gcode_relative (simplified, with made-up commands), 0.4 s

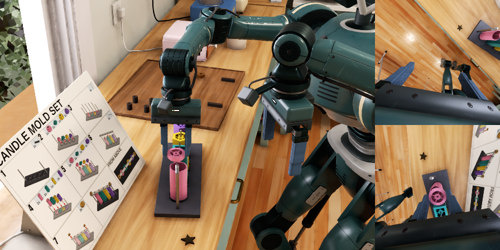R 526 97 152, 6 18 -98, 96 -29 0, 41. L 380 336 284, 0 0 -100, 0 -100 0, 110. Base. Camera 733 1017 786, -21 -83 -51, -97 24 0

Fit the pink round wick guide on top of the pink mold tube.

T1 G91 G1 X-0.2 Y0.1 Z-4.3 A0.0 B0.0 C0.0 S28.8
